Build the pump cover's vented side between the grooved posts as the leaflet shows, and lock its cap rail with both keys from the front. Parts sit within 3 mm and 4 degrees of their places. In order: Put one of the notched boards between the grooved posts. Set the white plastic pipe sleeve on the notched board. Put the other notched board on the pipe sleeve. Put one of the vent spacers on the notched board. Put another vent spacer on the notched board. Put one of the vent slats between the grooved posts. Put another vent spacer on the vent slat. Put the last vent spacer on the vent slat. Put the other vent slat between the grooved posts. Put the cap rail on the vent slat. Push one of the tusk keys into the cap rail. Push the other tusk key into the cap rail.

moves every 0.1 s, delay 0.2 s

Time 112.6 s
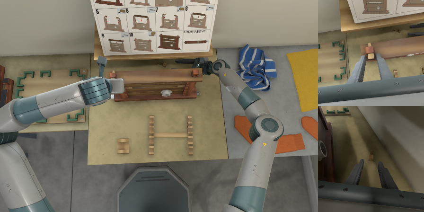C577 R521766367425558532539500592044e600698270 L454705322498591542600500504034e376658265

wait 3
R500498499
hold
hold
R494503501 L500493491
R488508503501501501500 L501487484
R483513504 L501481476
R482513506 L502480471
R481513506 L502482466
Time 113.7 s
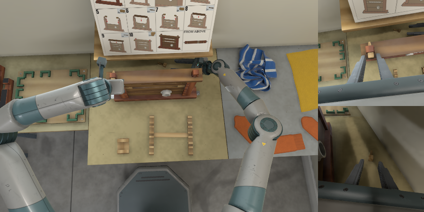C577 R520767368425558532539500592044e599699270 L454704321498591542600500504034e376658265

R481513506 L502485463
R482512506 L501490463e494489494
R485510505 L501494463
R489507503 L501497461499500500500
R495503501500500499460 L501499458
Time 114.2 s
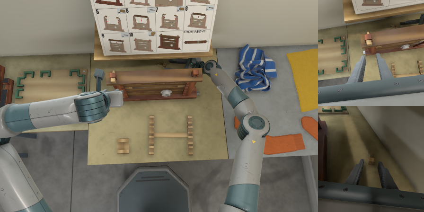C577 R512773371425557533540500592044e590704273 L455697308499590543600500504034e374653263

R498500499500500500460 L501500461
R500497499500500500468 L501500468
R502490496498500500500 L501500479
R505483493495500500500
R516478488490500500500
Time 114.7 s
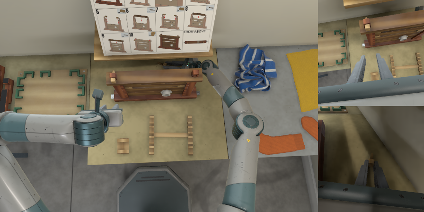C577 R510775372425557533540500592017e587706274 L455697293499590543600500503034e373650261

R529478484486501499500
R547476480482504498500
R559474475480508497500e537463491
R566470471480512496500e547454484
R566466467480515494500
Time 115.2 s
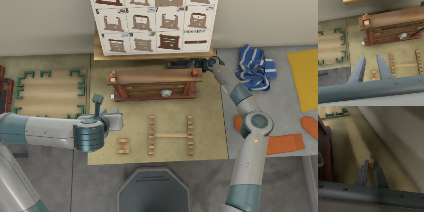C577 R517768367425562526541512590017e593698273 L455697290499591542600500504034e373649261

R561461464481517492500
R553457462482519491500
R543454462485520490500
R533452462487521489500
R525448462490522488500e522434471
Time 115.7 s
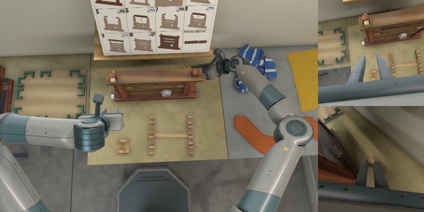C577 R543754355436573523561530573017e614676264 L455697290499591542600500503034e373649261

R519443460492523487500e520442469
R515437459495524487500e521454466
R511433459498524487500e520465467
R509431460503524487500e516466468
R507430461507524487500e511463469
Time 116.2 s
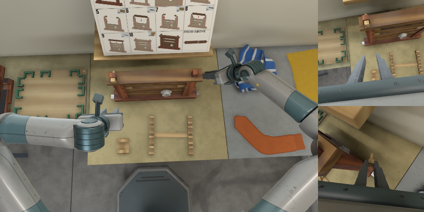C577 R553733339456585529584528546017e625650250 L455697290499591542600500504034e373649261

R504434461512523488500e510470472
R499439462517521490500e507475476
R491453466522518492500
R482466471525514494500
R469483477527510496500
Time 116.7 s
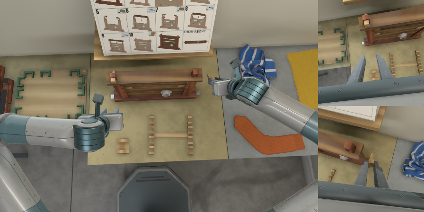C577 R556707323483586548598509518017e632637237 L455697290499591542600500504034e373650261

R458495482527507498500
R456504487523504500500e467501541
R461506492518502501500e467503540
R474504495511500502500
hold
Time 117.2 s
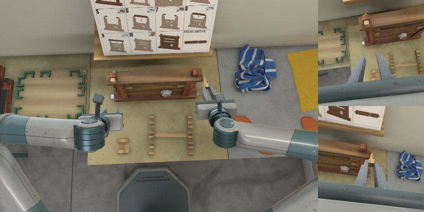C577 R545700314498565576600499504017e625634242 L455697290499591542600500504034e373650261

hold
hold
hold
hold
hold
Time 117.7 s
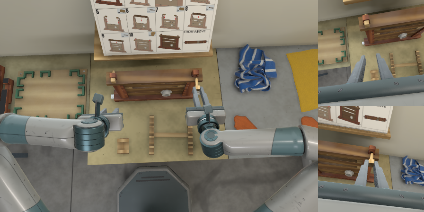C577 R539701313497557582600500504017e620635249 L455697290499591542600500503034e373650261

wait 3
R499503501
R498506503
R498507505
R499505507
R499502508
R499500509
